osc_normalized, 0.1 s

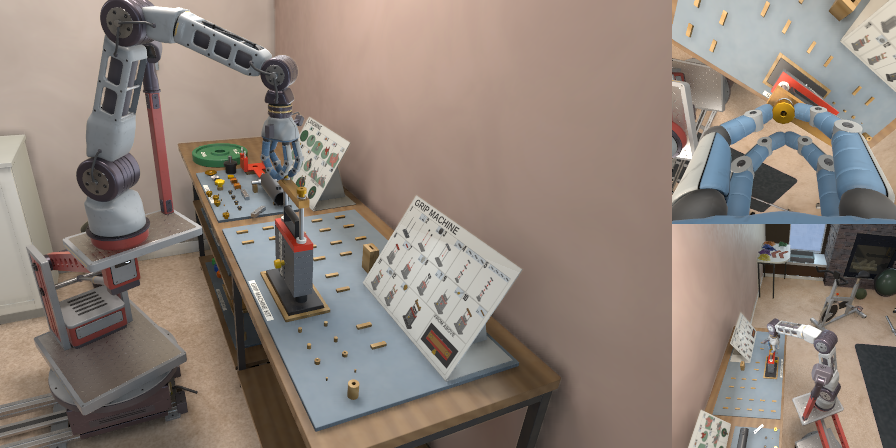R 695 279 356, 0 0 -100, 98 22 0, 19, tips 18 -18 146, 18 17 146, -18 5 145, -18 -4 145. Base. Camera 1613 -484 798, -61 65 -44, 72 70 4

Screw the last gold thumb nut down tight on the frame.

[-0.012, 0.001, 0.000, 0.003, 0.005, -0.163, 0.94, 0.000, 0.000, 0.000, 0.000, 0.000, 0.000, 0.000, 0.000, 0.000, 0.000, 0.000, 0.000, 0.000, 0.000, 0.000]
